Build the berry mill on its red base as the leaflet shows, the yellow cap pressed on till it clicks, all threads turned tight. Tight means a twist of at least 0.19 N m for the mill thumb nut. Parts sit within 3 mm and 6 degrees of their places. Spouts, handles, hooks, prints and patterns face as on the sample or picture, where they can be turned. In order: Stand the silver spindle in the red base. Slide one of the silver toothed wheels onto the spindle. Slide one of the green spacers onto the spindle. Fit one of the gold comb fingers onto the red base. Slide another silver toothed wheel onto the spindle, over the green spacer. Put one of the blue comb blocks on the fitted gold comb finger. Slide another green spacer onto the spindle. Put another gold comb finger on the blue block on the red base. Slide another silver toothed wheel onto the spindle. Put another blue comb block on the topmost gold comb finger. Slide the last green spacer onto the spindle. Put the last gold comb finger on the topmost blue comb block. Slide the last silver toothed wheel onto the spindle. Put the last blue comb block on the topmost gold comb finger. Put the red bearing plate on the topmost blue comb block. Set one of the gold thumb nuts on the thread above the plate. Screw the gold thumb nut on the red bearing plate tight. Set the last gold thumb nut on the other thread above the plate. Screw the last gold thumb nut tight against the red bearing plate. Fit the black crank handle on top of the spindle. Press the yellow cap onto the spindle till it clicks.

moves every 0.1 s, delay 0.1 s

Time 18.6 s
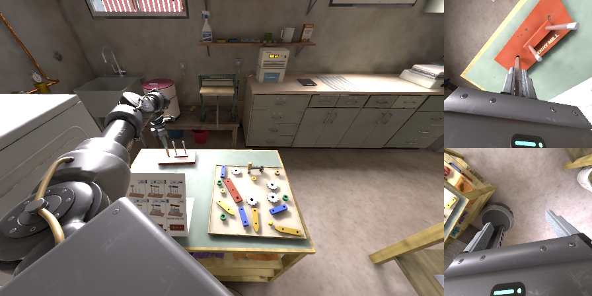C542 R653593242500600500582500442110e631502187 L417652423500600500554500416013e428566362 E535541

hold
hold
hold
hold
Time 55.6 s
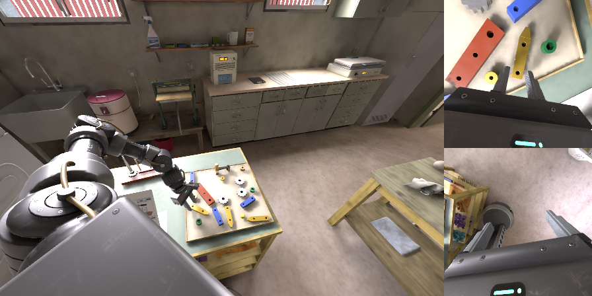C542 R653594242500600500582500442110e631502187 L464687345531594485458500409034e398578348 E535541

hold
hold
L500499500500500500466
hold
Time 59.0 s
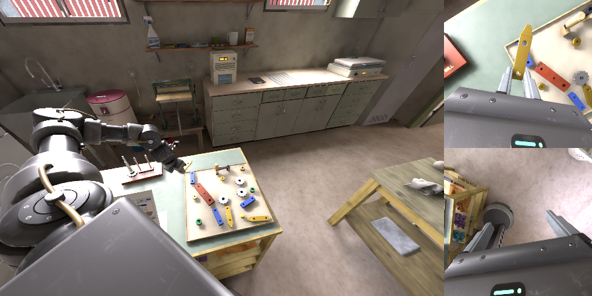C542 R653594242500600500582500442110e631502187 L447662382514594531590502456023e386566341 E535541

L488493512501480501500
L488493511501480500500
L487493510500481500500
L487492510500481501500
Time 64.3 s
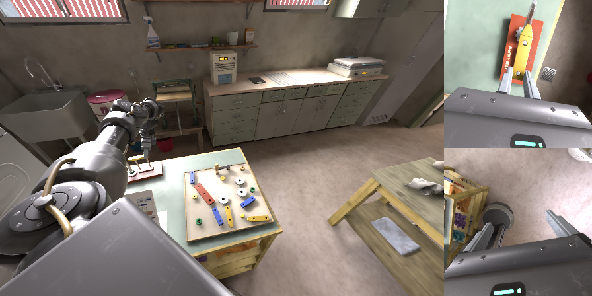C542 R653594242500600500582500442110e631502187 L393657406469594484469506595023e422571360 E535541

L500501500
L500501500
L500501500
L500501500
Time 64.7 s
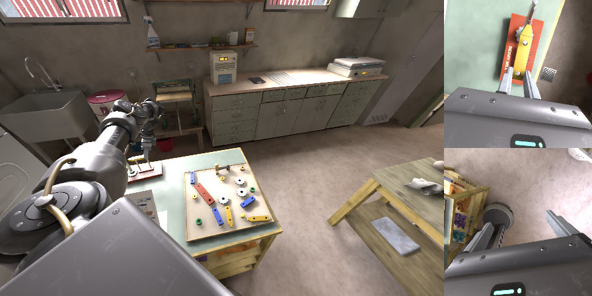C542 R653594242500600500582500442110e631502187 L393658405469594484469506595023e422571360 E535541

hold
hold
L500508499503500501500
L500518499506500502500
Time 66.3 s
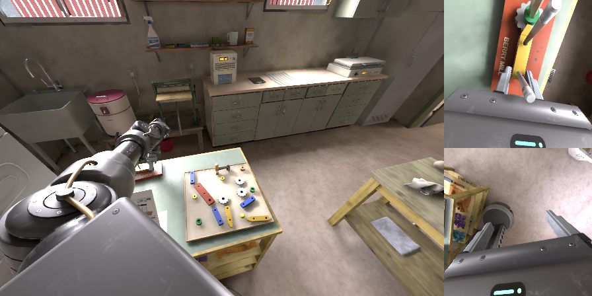C542 R653594242500600500582500442110e631502187 L393681405468594490469500595029e429589358 E535541

L500491499
L502482499500501500500
L510480501499505500500
L522482501499509501500
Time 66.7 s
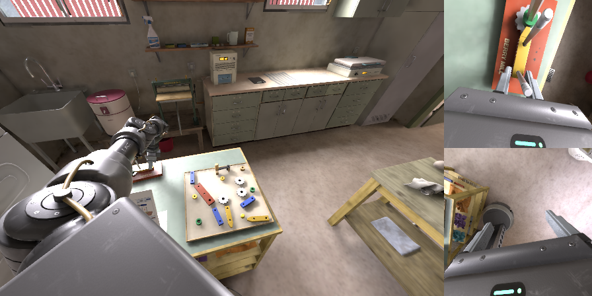C542 R653594242500600500582500442110e631502187 L393678405468594490469500595029e424584358 E535541

L535487501500514501500
L543490500500518501500
L544493498500520501500e498484503
L544495497500520501536
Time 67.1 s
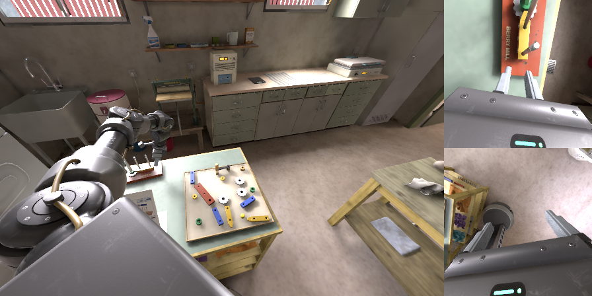C542 R653594242500600500582500442110e631502187 L406672406465594496488500599029e418575359 E535541

L540497495500519501500
L539499494500519501500
L538499493500520501500
L538499492500520502500
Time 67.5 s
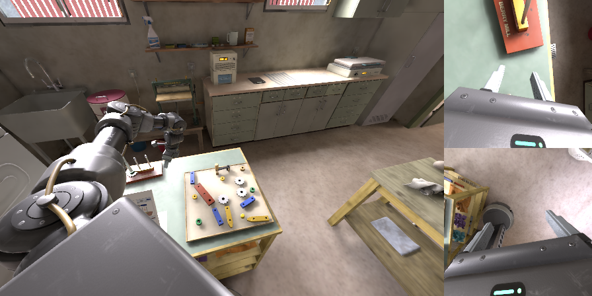C542 R653594242500600500582500442110e631502187 L423670404464593507517499599062e420571360 E535541

L537499491500520502500
L535499490500519501500
L534500489500519501500e509497503
L534500489500520501500e512496504
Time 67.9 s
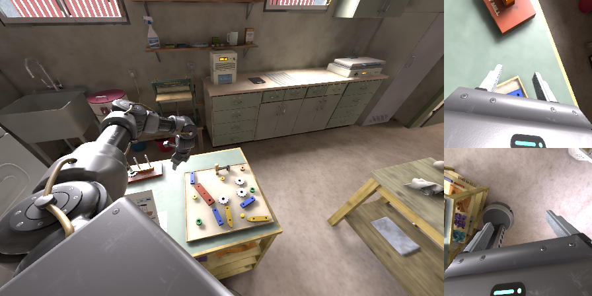C542 R653594242500600500582500442110e631502187 L439670400465592518545500589065e423570361 E535541

L533500488501520501500
L534500486501520501500
L533501485501520500500
L533501485501519500500
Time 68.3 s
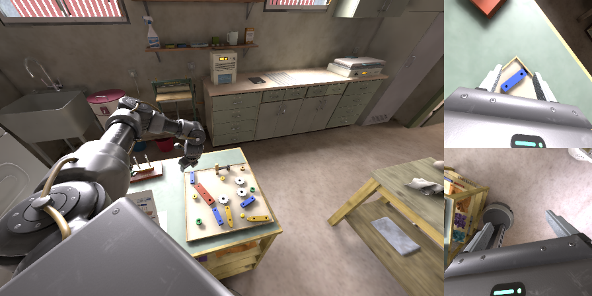C542 R653594242500600500582500442110e631502187 L453670395470591528569500573065e428569362 E535541

L533501484501519501500
L532501483501520501500
L532502481501520501500e516501503
L533502480501520500500e518501502
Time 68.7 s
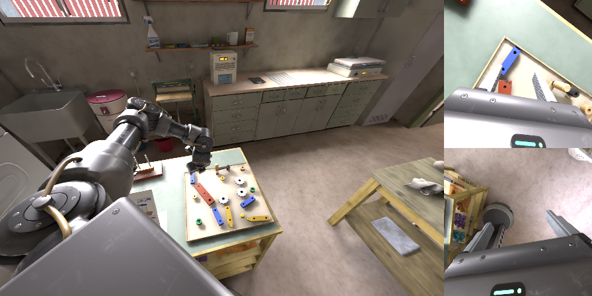C542 R653594242500600500582500442110e631502187 L467670388479590537587500550065e434570363 E535541

L532502479501519500500e518502502
L532503477501520500500
L532503474501520500500
L532503472501520500500
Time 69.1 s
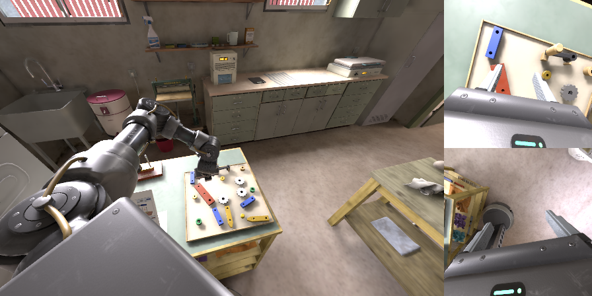C542 R653594242500600500582500442110e631502187 L481671379490590543597500523065e441571364 E535541

L532505471501519500500
L532506469501519500500
L529506470501517500500e526509498
L524507472501514500500e526509497
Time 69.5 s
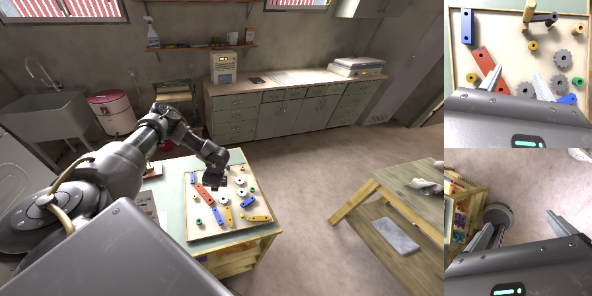C542 R653594242500600500582500442110e631502187 L493673368501589546600500498065e451575364 E535541

L516508479501510500500e519509497
L510508486500507500500
L504505494500504500500
L501502498
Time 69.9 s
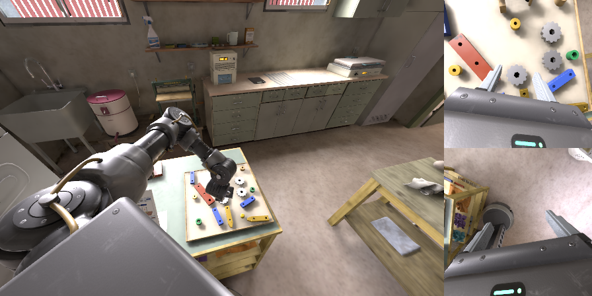C542 R653594242500600500582500442110e631502187 L502676357510588546598500478065e459579363 E535541

L500500500
hold
L500501500
L500508500
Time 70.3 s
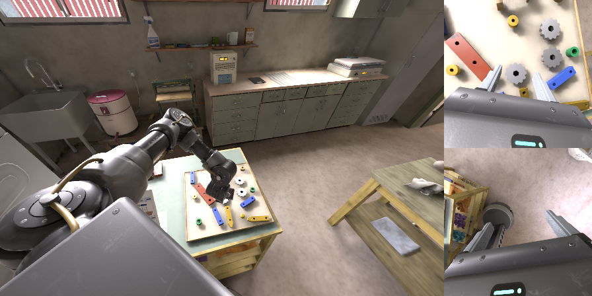C542 R653594242500600500582500442110e631502187 L502677357511588546597500477065e460579363 E535541

L500516500
L499520500
L499520500500500499500
L500517500
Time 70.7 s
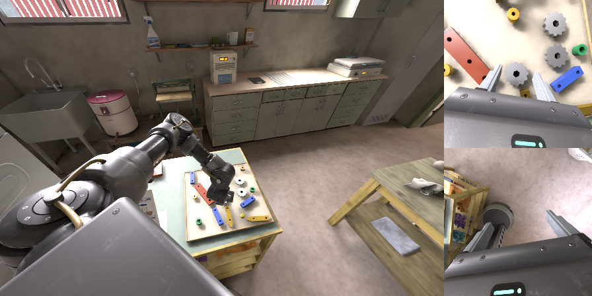C542 R653594242500600500582500442110e631502187 L502683357510588546597500477065e459583362 E535541

L500512500
L500507499
hold
L500500500
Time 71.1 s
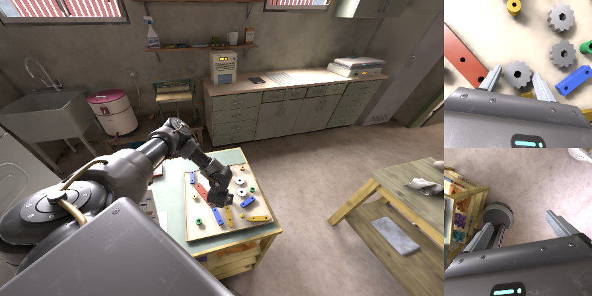C542 R653594242500600500582500442110e631502187 L502688357511588546597500477065e457587361 E535541

L500500500500500500460
L500500500500500500460
L500500500500500500460
L500500500500500500460
L500500500500500500490
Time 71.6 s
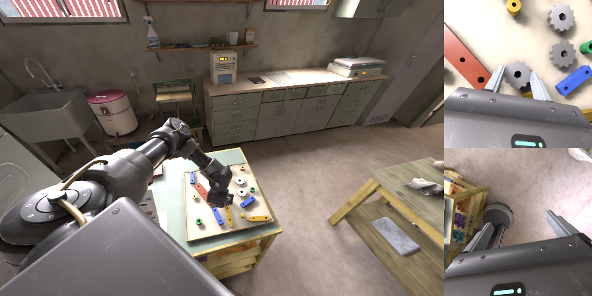C542 R653594242500600500582500442110e631502187 L502688357511588546597500477052e457587361 E535541

L500500500500500500490
L500500500500500500490
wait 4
L499490500
L498480501500501500500
L494473510500503500500e487476507
L487469519500505500500
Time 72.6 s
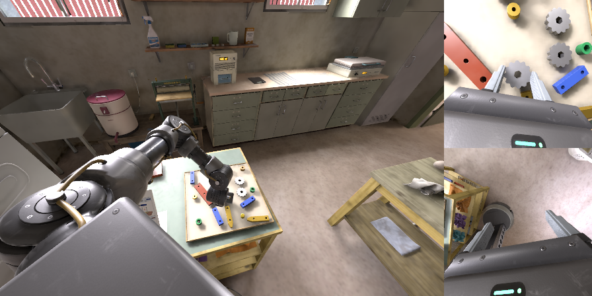C542 R653594242500600500582500442110e631502187 L502684357512588546597500476052e457585361 E535541

L481467529500508500500
L476469535500510500500
L474470539500511500500
L474471539500512500500
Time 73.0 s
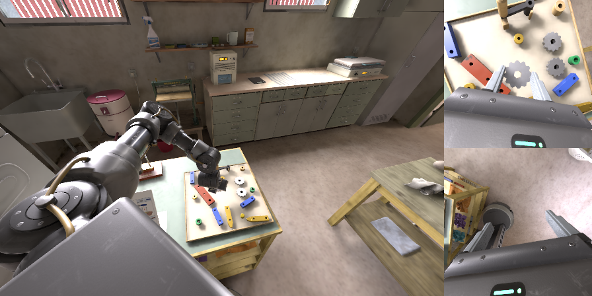C542 R653594242500600500582500442110e631502187 L495671368516588544594500466052e439572364 E535541

L474472540500513500500
L474473540500513500500
L474474541500513499500e458483483
L473475541501513499500
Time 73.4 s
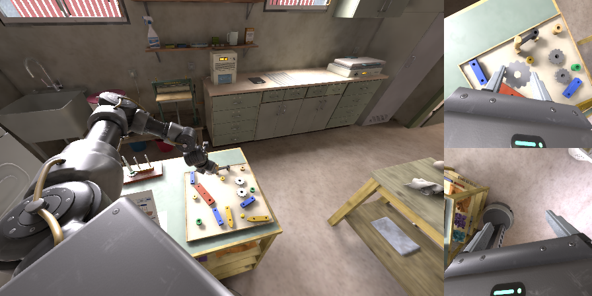C542 R653594242500600500582500442110e631502187 L486661383522588541588500452052e415563359 E535541

L473477541501513500500
L472477541500512501500
L472478541500511500500
L473481540501510500500
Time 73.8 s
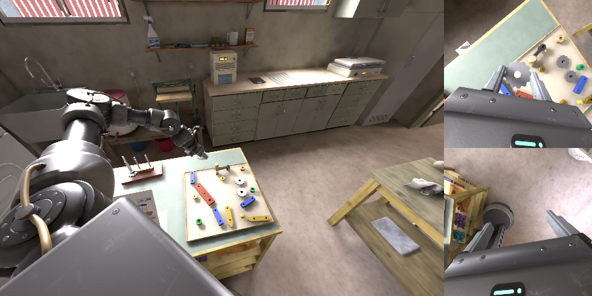C542 R653594242500600500582500442110e631502187 L473649402531588535576500435052e403558353 E535541

L477486535501508500500
L481489530500507500500
L486495522500505501500
L491501514501503501500
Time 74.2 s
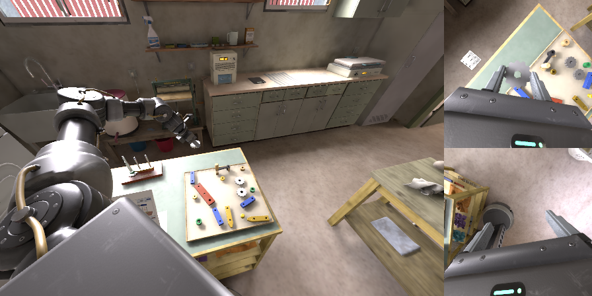C542 R653594242500600500582500442110e631502187 L463643417536588531567499426052e401557352 E535541

L495503506
L498501502500500500500
hold
hold
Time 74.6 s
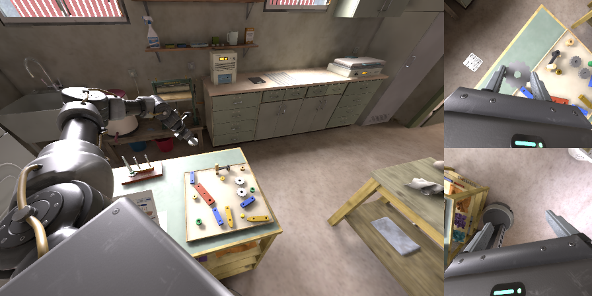C542 R653594242500600500582500442110e631502187 L460643421536588531565500424052e402557353 E535541

B500500501
B500500509
B500500525
R499500501 L498500499 B500500543
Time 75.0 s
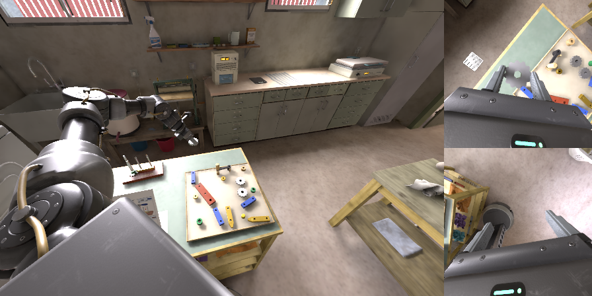C542 R653594242500600500582500442110e630502186 L460643421536588531565500424052e403557354 E535541

R498499502 L496500500 B500500557
B500500565
R498499502 Le500496500 B500500569
L499499499 B500500566
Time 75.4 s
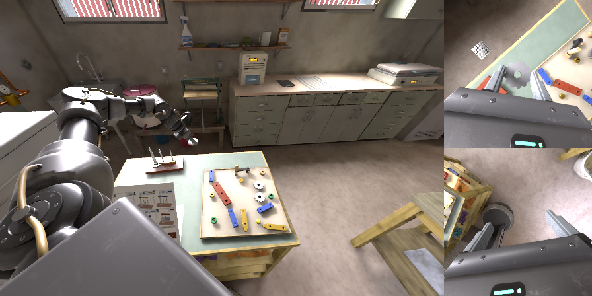C542 R653594243500600500582500442110e630502183 L460643421536588530565500424052e406557355 E535541

R501500499 B500500557
L501499499 B500500544
R501500498 L502499499 B500500528
R501500498 L503499499 B500500511
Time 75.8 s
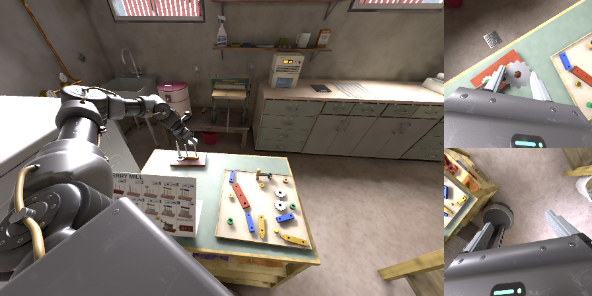C542 R653593243500600500582500442110e631502186 L460643421536588531565500424052e404556353 E535541

R501501497 L504499500
hold
hold
hold
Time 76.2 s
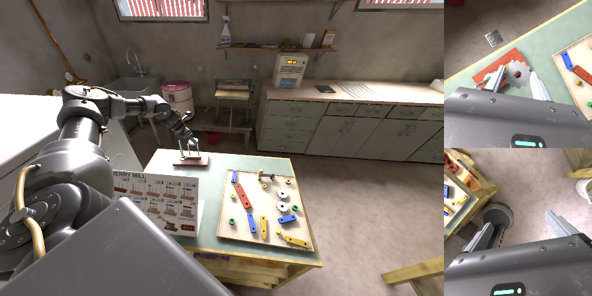C542 R653594242500600500582500442110e631502187 L460643421536588531565500424052e403556353 E535541

hold
L494496502500501500500
L487492504500503500500
L476492508500507500500
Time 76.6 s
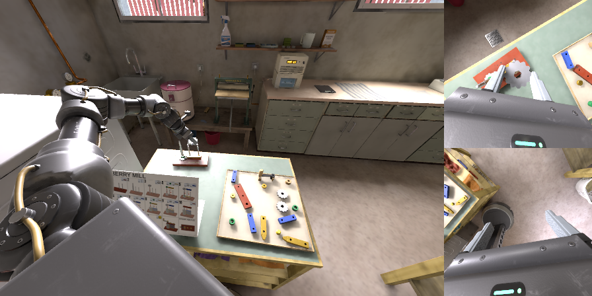C542 R653594242500600500582500442110e631502187 L459642422536588530564500423052e403556353 E535541

L466496511500510500500e495504497
L461500514500510500500
L463503513500509500500
L470505511500508500500
